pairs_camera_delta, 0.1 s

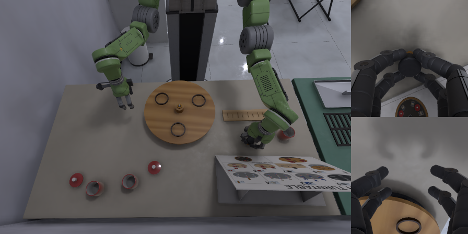R -225 -81 799, 3 43 90, -19 -88 43, 61, tips 18 -38 146, 18 39 146, -18 38 147, -18 -38 146. L 338 106 764, 3 43 90, 83 50 -26, 8, tips 19 12 146, 18 -12 146, -18 -13 146, -18 14 146. Base. Camera 774, -3 -43 -90

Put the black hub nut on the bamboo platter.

R: position x=+0 y=+0 z=+0 grip=+1 thumb thumb_x=+0 thumb_y=+0 thumb_z=+0 index index_x=+0 index_y=+0 index_z=+0 middle middle_x=+0 middle_y=+0 middle_z=+0 ring ring_x=+0 ring_y=+0 ring_z=+0 | L: position x=-9 y=-12 z=-15 rotation rx=+0.0 ry=-1.3 rz=-2.8 grip=-8 thumb thumb_x=-1 thumb_y=-14 thumb_z=-7 index index_x=+0 index_y=+21 index_z=-10 middle middle_x=+0 middle_y=+21 middle_z=-10 ring ring_x=+0 ring_y=-21 ring_z=-10 | base forward=+0 left=+0 turn_left=+0.0
